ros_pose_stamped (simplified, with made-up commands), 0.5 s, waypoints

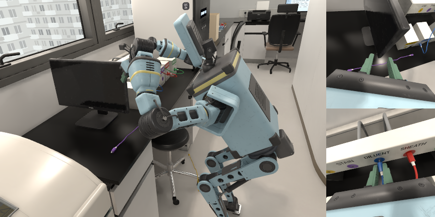R 763 -303 1036, 73 1 -68, 0 -100 -1, 13. L 474 298 1148, 59 -29 -75, -42 -91 1, 39. Base. Camera -68 1191 1504, 34 -82 -45, -93 -36 -6
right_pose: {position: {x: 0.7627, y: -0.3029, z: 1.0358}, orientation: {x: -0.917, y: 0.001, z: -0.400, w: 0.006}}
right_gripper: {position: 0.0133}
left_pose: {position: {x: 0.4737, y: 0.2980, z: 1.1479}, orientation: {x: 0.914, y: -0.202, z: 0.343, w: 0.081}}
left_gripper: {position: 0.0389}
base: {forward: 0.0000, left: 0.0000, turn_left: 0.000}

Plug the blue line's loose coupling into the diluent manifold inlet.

right_pose: {position: {x: 0.7749, y: -0.3024, z: 1.0379}, orientation: {x: -0.913, y: 0.000, z: -0.408, w: 0.005}}
right_gripper: {position: 0.0004}
base: {forward: -0.0001, left: 0.0000, turn_left: 0.000}
